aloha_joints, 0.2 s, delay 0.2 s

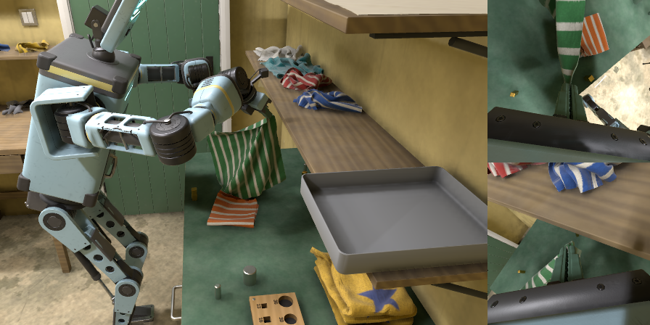R joints 115 39 -79 101 -106 60 30, 608 -93 1132, 58 44 -69, 61 -80 0, 2. L joints 99 37 -72 123 -99 79 39, 417 48 1024, 15 -41 -90, -73 -66 18, 2. Torso joints 449. Base. Camera 407 -1305 1600, 9 88 -47, 99 -10 0
[1.735, 0.638, -1.253, 2.150, -1.723, 1.381, 0.680, 0.02, 2.003, 0.681, -1.382, 1.771, -1.855, 1.054, 0.516, 0.02, 0.449, 0.000, 0.000, 0.000]

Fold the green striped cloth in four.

[1.737, 0.633, -1.254, 2.144, -1.719, 1.390, 0.698, 0.00, 1.997, 0.682, -1.381, 1.770, -1.877, 1.041, 0.533, 0.00, 0.449, 0.000, 0.000, 0.000]
